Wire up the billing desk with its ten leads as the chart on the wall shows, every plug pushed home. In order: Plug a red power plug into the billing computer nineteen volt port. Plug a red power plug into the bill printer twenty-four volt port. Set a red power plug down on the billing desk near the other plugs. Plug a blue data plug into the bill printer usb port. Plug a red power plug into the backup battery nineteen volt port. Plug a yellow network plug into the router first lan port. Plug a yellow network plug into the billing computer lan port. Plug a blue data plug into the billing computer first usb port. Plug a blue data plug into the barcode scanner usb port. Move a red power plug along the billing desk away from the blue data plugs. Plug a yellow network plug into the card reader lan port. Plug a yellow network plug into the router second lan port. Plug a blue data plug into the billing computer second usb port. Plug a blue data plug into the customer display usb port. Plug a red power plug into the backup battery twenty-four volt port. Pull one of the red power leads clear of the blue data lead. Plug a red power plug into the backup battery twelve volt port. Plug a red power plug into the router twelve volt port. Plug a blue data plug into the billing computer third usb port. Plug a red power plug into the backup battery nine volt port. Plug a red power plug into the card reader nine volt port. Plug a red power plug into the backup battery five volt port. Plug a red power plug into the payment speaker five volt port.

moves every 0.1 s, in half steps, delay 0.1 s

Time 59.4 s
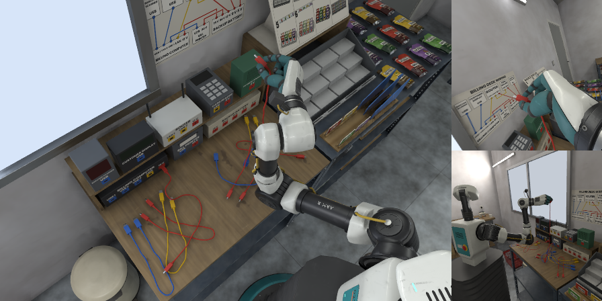C560 R536641402443529577565459564003t516533624i516556625m507545563r490543556l478542551e545714350

R568436433499502534500t501515496i502486495
R563454423500494536500t502517494i503484493
R553466424500488536500t502520493i504481492
R536476432499484530500t502522491i504478490
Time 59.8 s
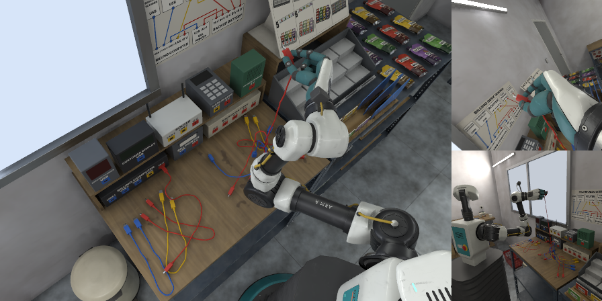C560 R549629390437515576573476564002t517534624i517556625m507545563r490543556l478542551e535701342

R519482444500480524500t502524490i501476488
R504488455502480518500t505525490i496475487
R500490464501482514500t508517494i500481492
R499492474501488508500t508511497i501489496
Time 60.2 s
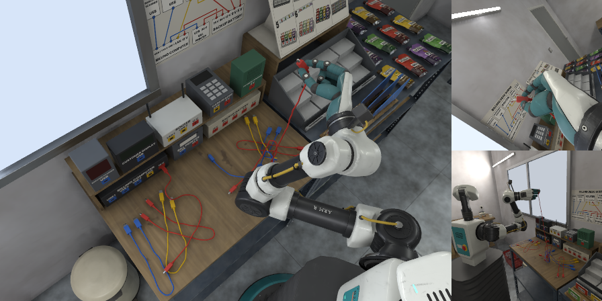C560 R552626379426504567566487574001t513535624i517556625m507545563r490543556l478542551e530694333

R500494484t507514496i500487495
Rt505517494i500483493
Rt503520493i502481492
Rt502523491i503479490
